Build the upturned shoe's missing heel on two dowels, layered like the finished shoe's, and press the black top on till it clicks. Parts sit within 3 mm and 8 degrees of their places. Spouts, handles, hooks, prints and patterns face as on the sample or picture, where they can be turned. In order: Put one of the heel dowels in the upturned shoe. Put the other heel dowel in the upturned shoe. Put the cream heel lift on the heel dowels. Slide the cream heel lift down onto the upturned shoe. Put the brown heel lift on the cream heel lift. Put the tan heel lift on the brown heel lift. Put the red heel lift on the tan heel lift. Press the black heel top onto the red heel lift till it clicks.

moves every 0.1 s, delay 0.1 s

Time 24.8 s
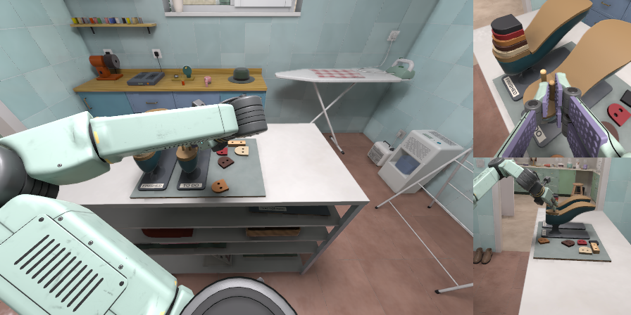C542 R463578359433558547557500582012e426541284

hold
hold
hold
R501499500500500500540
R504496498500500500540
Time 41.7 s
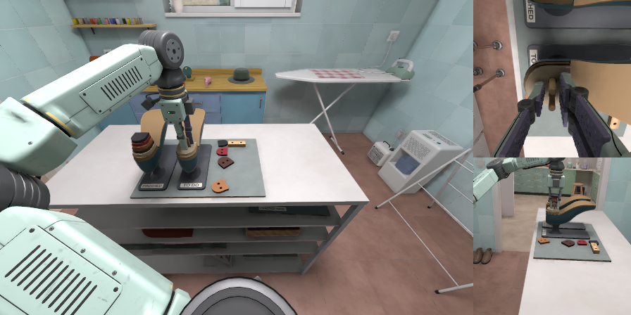C542 R458580361500600500498500600019e423544282

hold
hold
R499504500
R499500500
R499499500500500500500
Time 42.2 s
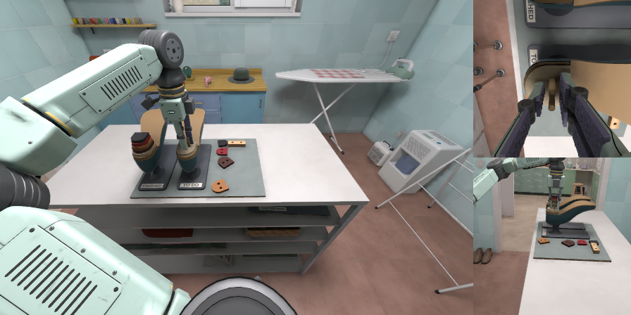C542 R458579361500600500498500600020e423544281

R500499500
hold
hold
R500491500
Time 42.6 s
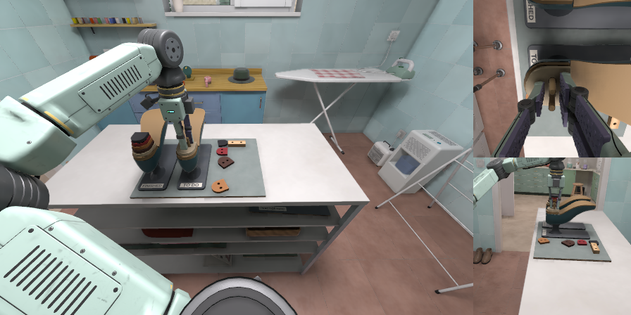C542 R458579361500600500498500600019e423544281

R500484500500500500540
R503483498500501500540
R508489496500504500540
R519499492500509500539
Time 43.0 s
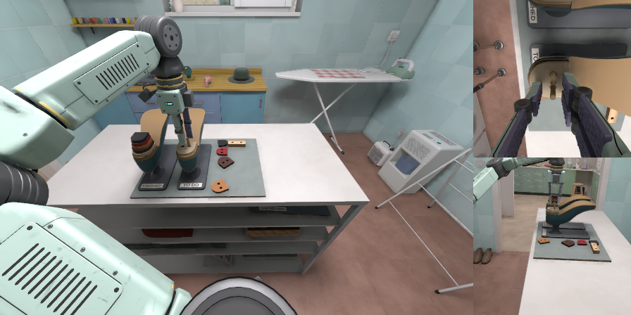C542 R459573360500600500501500600034e425541281

R530507489500514500500
R534516495500518500500
R533522505500519500500e502514521
R532528514499520500500
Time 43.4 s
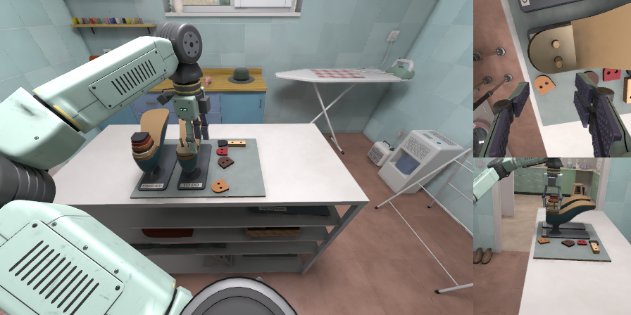C542 R473579358500600500525500597065e425544286

R530530520499520500500
R527531523500520500500
R525532525501519499500
R520534525501519499500
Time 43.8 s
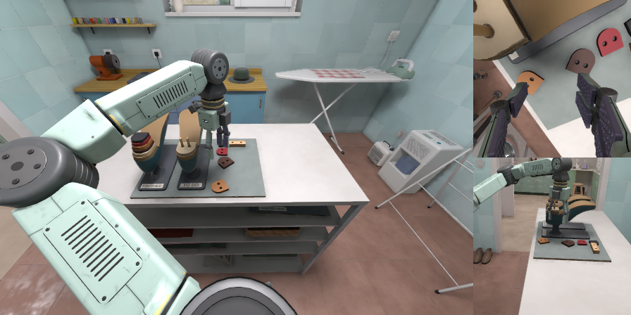C542 R485592367500600499552501586065e429551299

R515534524501519500500
R508531520500517500500
R502526516500514500500
R498519511501509500500
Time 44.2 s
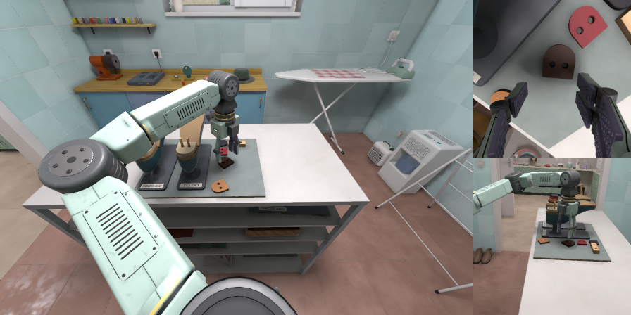C542 R489605376500600499572501570065e433559307

R497512506501505500500
hold
R499501501
hold
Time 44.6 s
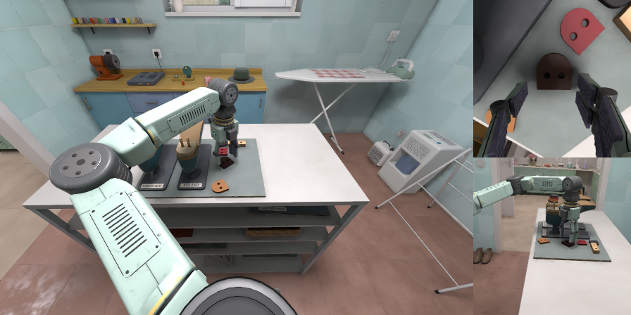C542 R488609378500600500575500567065e432561308

hold
R500504500
R500508501
R499513502
R500516502
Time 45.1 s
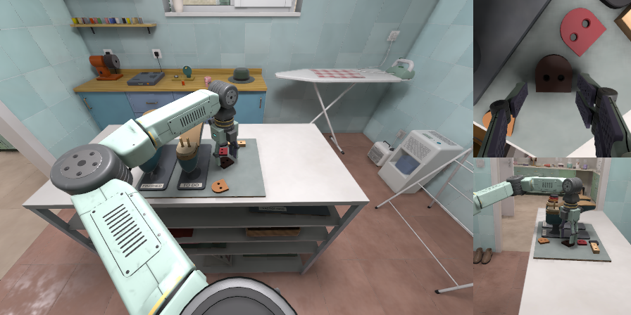C542 R488612378500600500575500567065e432562308

R500514501
R500509500
hold
R500501500
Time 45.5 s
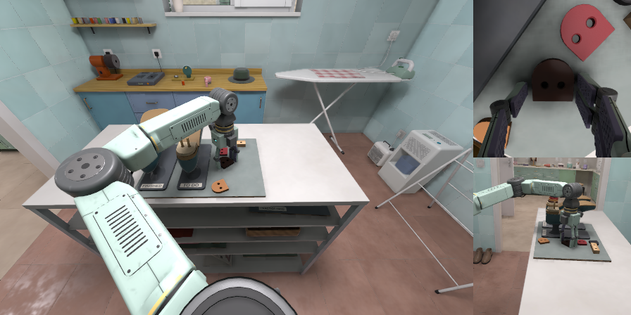C542 R488616379500600500575500567065e432564308

R500500500500500500479
hold
hold
hold
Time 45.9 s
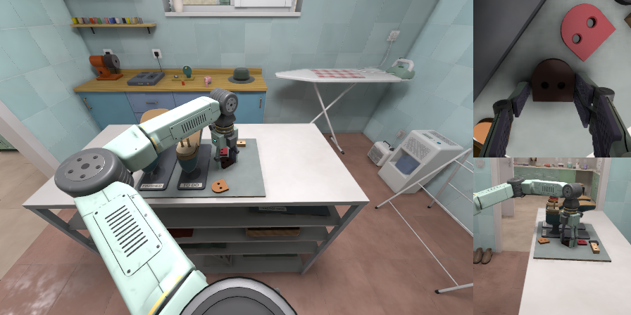C542 R488616379500600500575500567053e432564308

hold
hold
hold
hold
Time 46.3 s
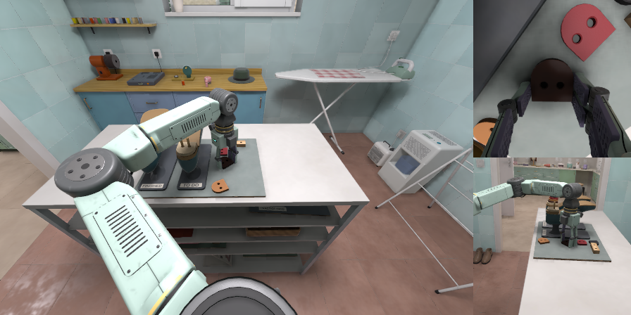C542 R488616379500600500575500567053e432564308

hold
hold
R500493500
R500484500
R499470499500504500500
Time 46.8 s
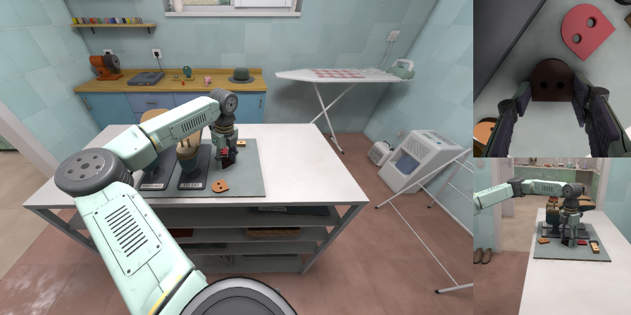C542 R488614379500600500575500567053e432563308

R498461499500509500500e504486499
R497462498500514500500e503489499
R497469498500518500500
R496477497500520500500
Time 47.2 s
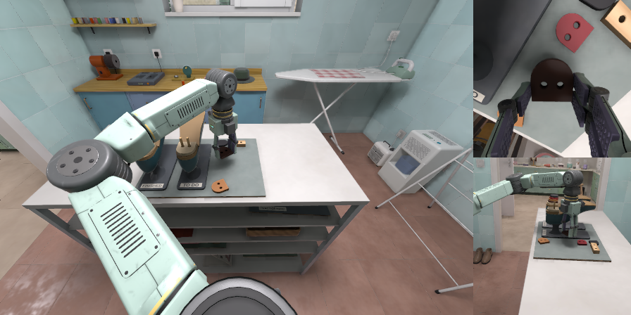C542 R487599378500600500584500554053e433557308

R496482497500519500500
R495485497500519500500e501491497
R496487497499519500500e501486494
R496488497499520500500e501487494
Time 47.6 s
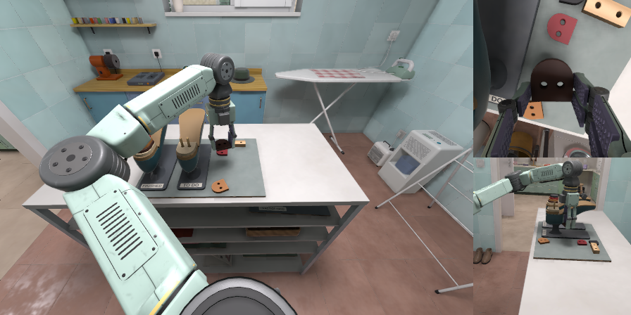C542 R485591377500600500596500528053e433553306

R496488497500520500500
R496490497500520500500
R496491497500519500500
R496491497500519500500
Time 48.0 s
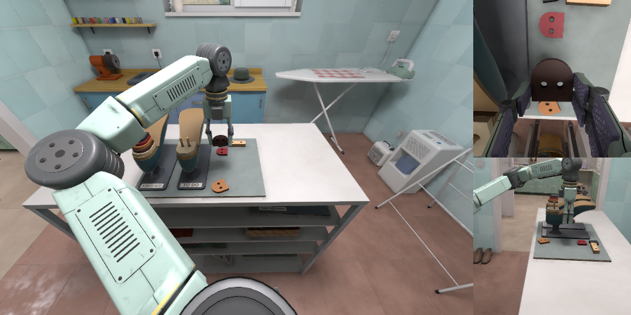C542 R483586375500600500600500498053e433552305

R496492497500519500500
R496493497500519500500
R496493497500520500500e500489494
R496493497500520500500e500488493
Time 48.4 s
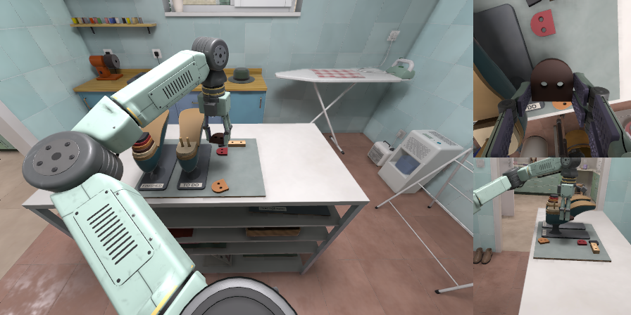C542 R482583374500600500595500470053e433550303

R496492497500519500500
R496493497500519500500
R496493497500520500500
R496494497500519500500
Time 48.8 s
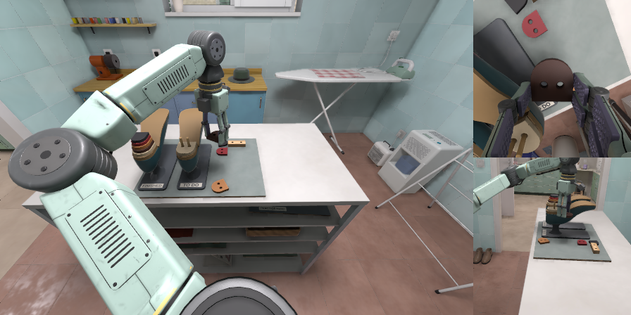C542 R480580373500600500583500444053e432550302

R496494497500519500500e499495496
R496494497500519500500e500488493
R496493497500520500500e500492495
R496493497500520500500
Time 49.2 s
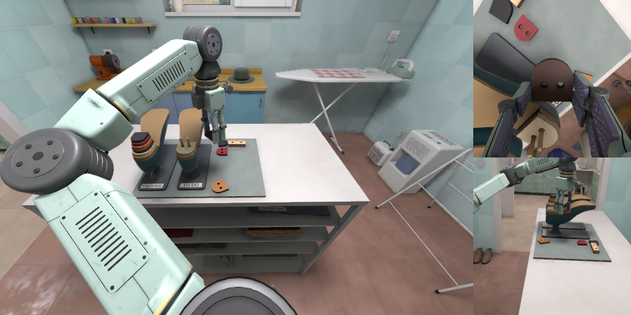C542 R478577371500600500563500422053e432547300

R495494497500520500500
R495494497500519500500
R495494497500519501500
R495495497500519501500e500492494
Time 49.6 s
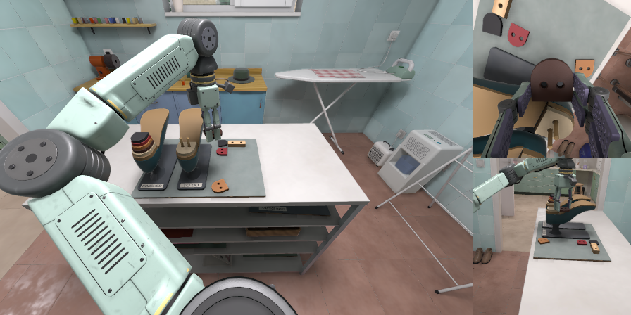C542 R476575370500600500538500407053e431548300

R495495497500520500500e500489492
R495494497500519500500
R496495497500519500500
R495495498500520500500
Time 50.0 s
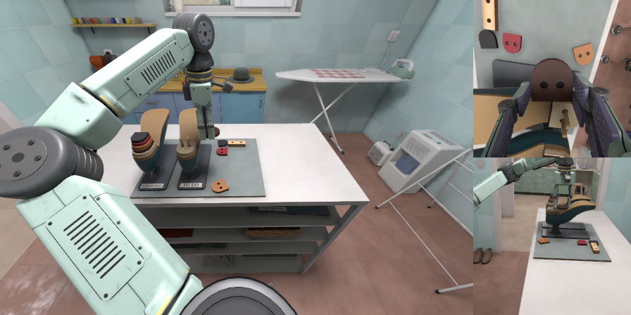C542 R474572369500600500510500400053e431546297

R495495497499520500500
R495496497499519500500e500492494
R495496497500519500500e499490491
R494495497500519500500e498497494
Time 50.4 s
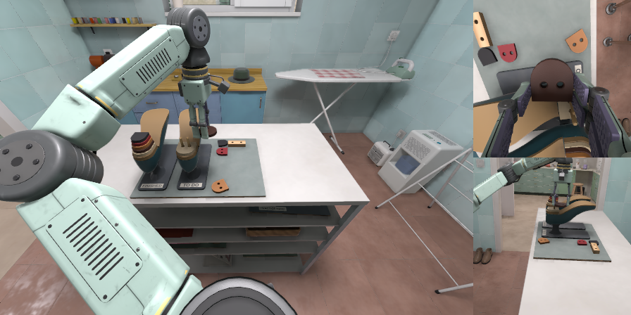C542 R472570368500600500480500402053e430544295

R494496497500519500500
R494497497500520500500
R494497497500520500500e498498495
R494497497500519500500e499492492
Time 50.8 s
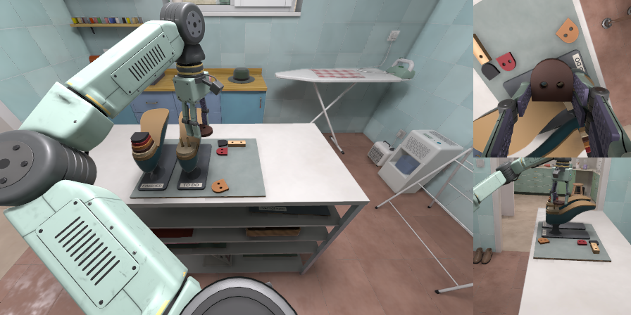C542 R469569366500600500452500412053e429545294

R494498497500519500500e498496494
R493498497500520500500
R493499498500519500500
R493499498500519500500e498496493
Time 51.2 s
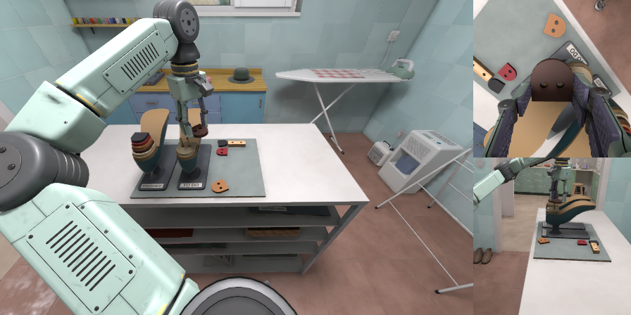C542 R467568365500600500429500429053e428545292

R492500497500519500500e499492491
R491500497500520500500
R492501497500520500500
R492501498500519500500e497503497
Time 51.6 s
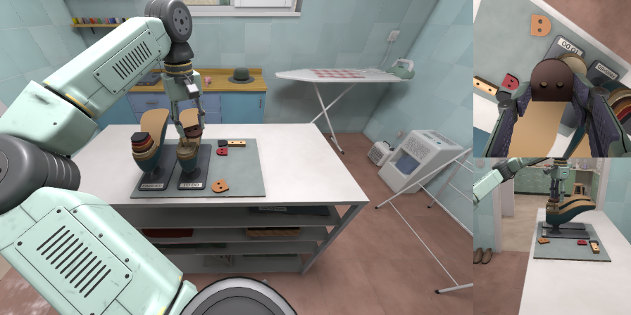C542 R463568364500600500412500453053e427545290

R492500497500519500500e499494492
R492501497500519500500e498495492
R493501497500519500500
R493502498500517500500
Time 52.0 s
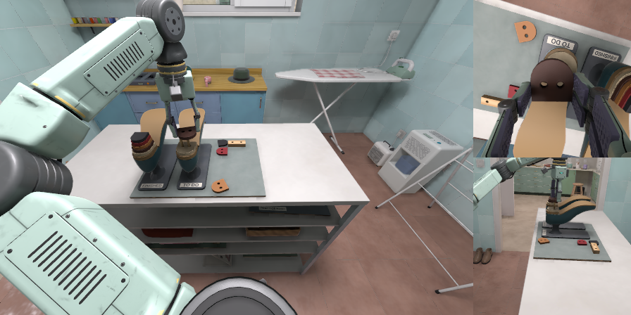C542 R460568363500600500402500480053e425544287

R494502498500513500500
R496502499500509501500
R498503499500505501500
hold
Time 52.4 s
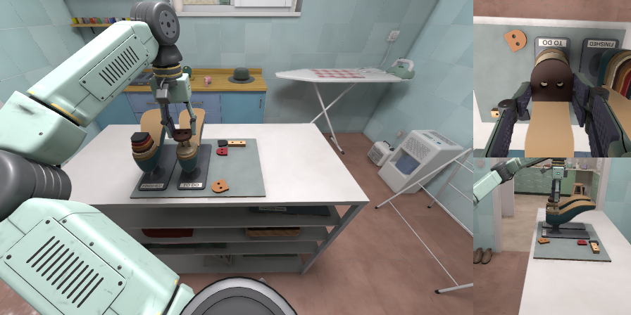C542 R458569362500600500400500497053e424546287

R500501500
hold
hold
R501503501
R502506501500501500500
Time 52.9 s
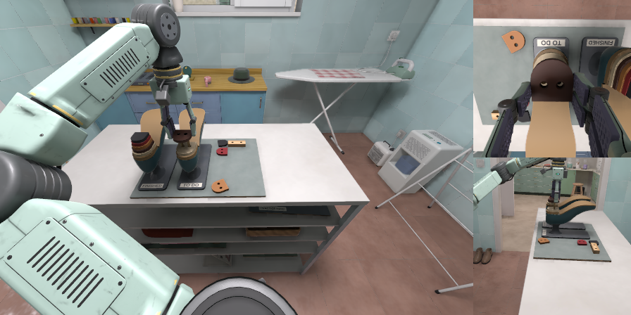C542 R458570362500600500400500498053e424547287

R501507501
R500506500
R500504500
hold
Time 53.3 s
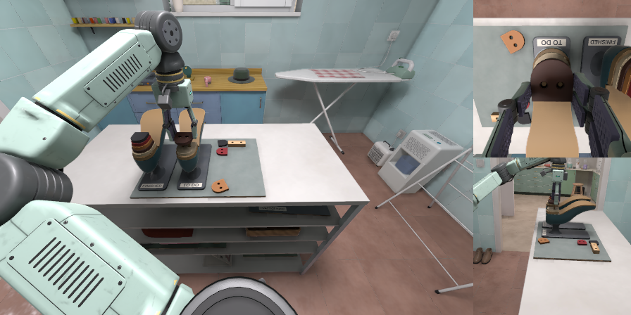C542 R458572362500600500400500499053e424548287

R500501500
hold
R500501500
R500505500
R500510500
R500516500
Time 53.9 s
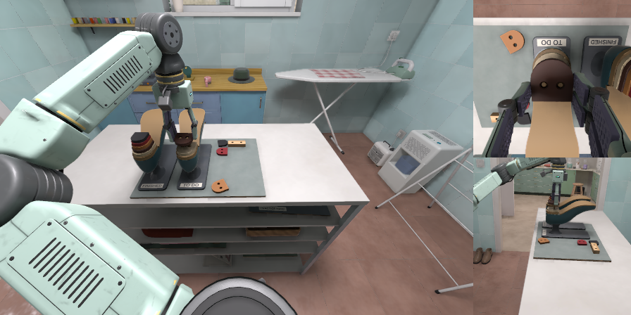C542 R458574362500600500400500499053e423549287

R500518500
R500516500499500499500
R500511500
R500507500
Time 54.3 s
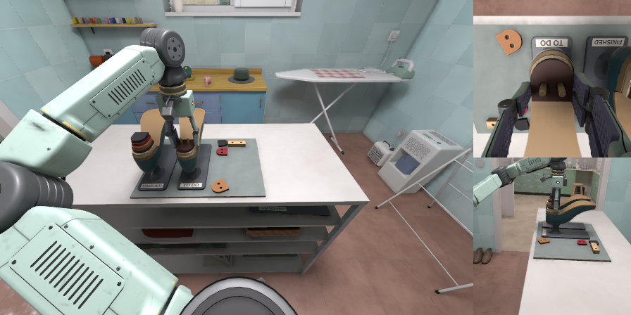C542 R458580362500600500400500499053e422552287

hold
hold
hold
R500503500
